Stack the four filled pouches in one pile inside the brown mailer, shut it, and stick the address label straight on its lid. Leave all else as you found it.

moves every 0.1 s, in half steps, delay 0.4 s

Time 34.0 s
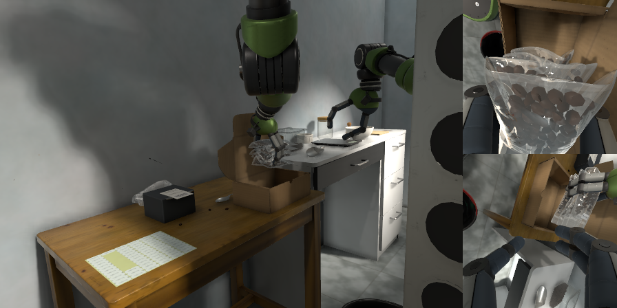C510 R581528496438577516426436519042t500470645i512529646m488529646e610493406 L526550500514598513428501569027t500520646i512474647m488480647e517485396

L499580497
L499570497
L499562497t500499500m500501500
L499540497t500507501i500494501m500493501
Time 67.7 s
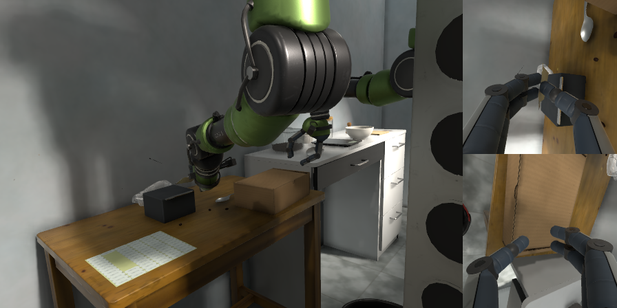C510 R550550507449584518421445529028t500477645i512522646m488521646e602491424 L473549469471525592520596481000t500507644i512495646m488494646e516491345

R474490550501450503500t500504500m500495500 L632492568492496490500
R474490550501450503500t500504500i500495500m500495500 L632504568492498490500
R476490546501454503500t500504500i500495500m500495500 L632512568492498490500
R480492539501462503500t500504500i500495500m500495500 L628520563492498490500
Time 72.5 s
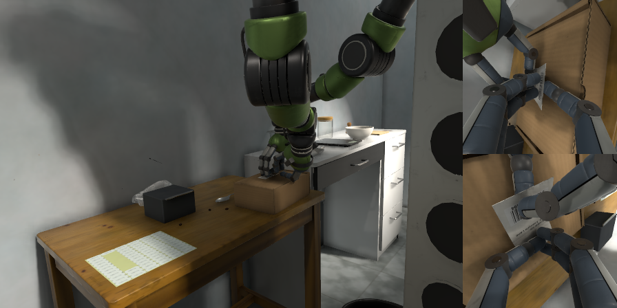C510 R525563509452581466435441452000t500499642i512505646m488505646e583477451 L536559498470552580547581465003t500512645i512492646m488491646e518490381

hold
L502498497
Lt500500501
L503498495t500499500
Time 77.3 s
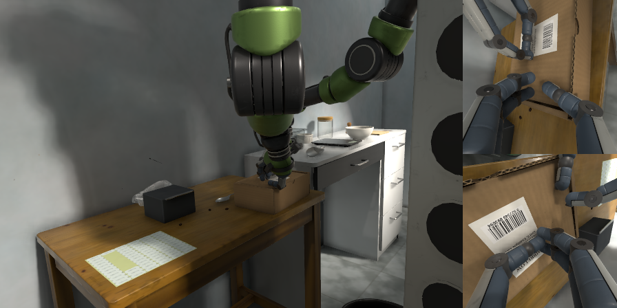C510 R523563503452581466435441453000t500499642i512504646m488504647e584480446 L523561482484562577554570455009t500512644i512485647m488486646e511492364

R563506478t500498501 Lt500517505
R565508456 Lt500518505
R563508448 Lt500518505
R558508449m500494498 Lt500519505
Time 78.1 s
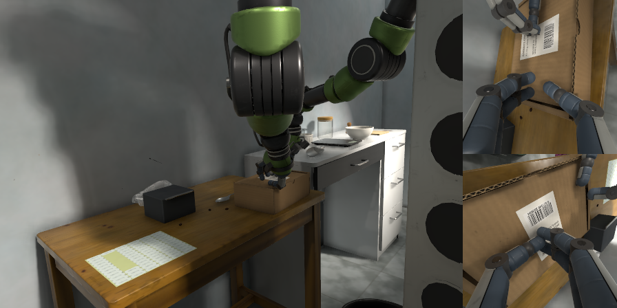C510 R534563508452581466435441452000t500499642i512505646m488505647e589481447 L523561482484562577554571455011t500513645i512485647m488486646e511492364

R556442505499524502500t500499500i500498498m500498498 L503456480492516509500m500499500
R571442507499534502500t500492502i500506500m500507500 L503450476487524513500t500505500
R580440508498540503500i500507500m500508500 L502446471484530518500t500498497i500491499m500491500
R585440511498542503500t500482502i500517501m500517501 L502444471480534521500t500500497i500485500m500485500
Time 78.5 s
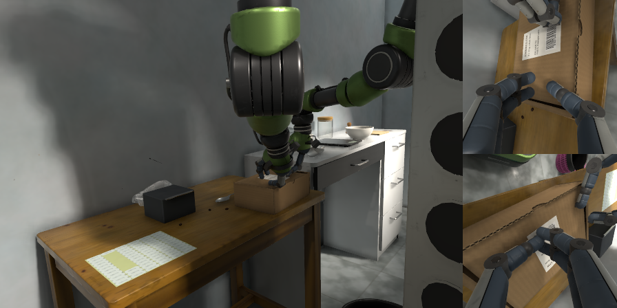C510 R541561503452581466434441453000t500497643i512504646m488503647e594486438 L523559482484562577554571454018t500521648i512485647m488486646e511493363

R585442511498542503500t500492501i500508501m500508501 L500444469479536522500t500495497i500491500m500491500
R581446510498540503500t500488500i500512500m500512500 L500442469479536522500t500504499i500488500m500488500
R570452509499536502500t500485500i500516500m500516500 L501444468479536522500t500513499i500484500m500484500
R557460507499530502500t500477500i500523500m500523500 L502446471482534522500t500514500i500484500m500484500
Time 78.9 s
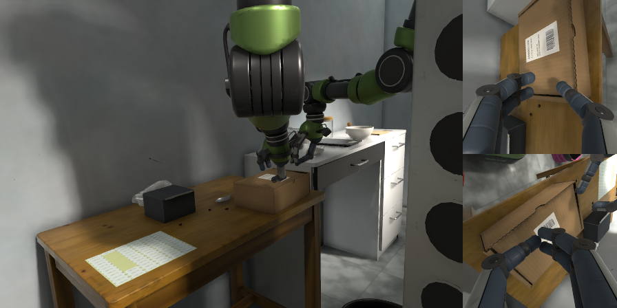C510 R551551505447580474428440464000t500492644i512507646m488507646e600488433 L523552478489566574544571444031t500532648i512484647m488484646e511493361

R540470504500520500500t500480500i500521500m500521500 L503452473484532518500t500510500
R523484500500512500500t500487500 L502460478486526515500
R510492499 L500472481489518510500
L500484488
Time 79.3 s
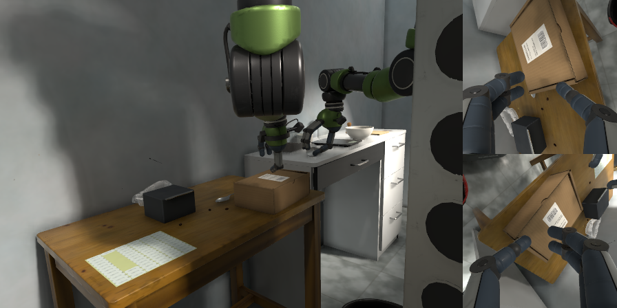C510 R564543507440579486423439482028t500476645i512522646m488522647e605490428 L524543474494573568523567430049t500534646i512468647m488468647e511493362

L499492494498504503500
hold
hold
hold
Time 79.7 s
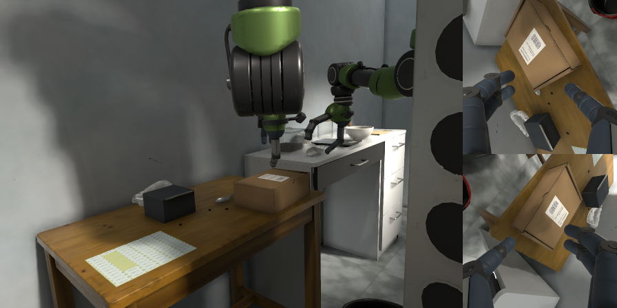C510 R569539508439579492422439489068t500457646i512542646m488542647e606491426 L524536469498578562504562422069t500544646i512458647m488457647e511492364

hold
hold
L499500497
hold
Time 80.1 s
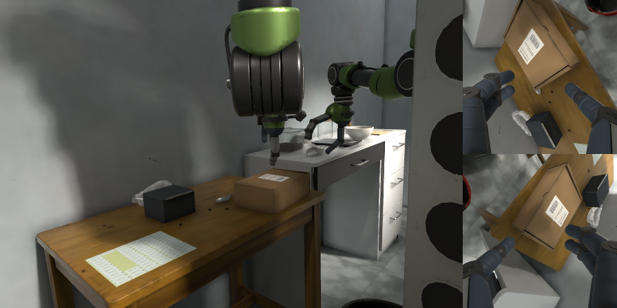C510 R569539508439579492422439489069t500456646i512542646m488542647e606491426 L524535469498579561503562421069t500544646i512458647m488457647e511492364

hold
hold
hold
hold
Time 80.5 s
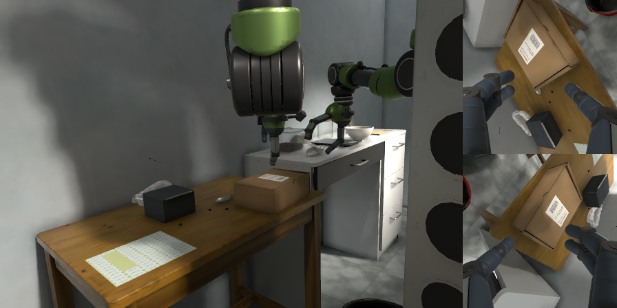C510 R569539508439579492422439489069t500456646i512542646m488542647e606491426 L524535469498579562503562421069t500544646i512458647m488457647e511492364

hold
hold
hold
hold
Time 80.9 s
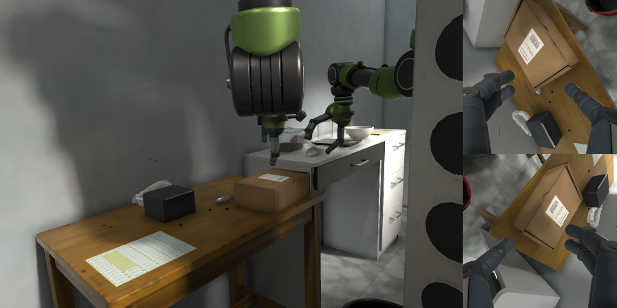C510 R569539508439579492422439489069t500456646i512542646m488542647e606491426 L524535469498579562503562421069t500544646i512458647m488457647e511492364

done
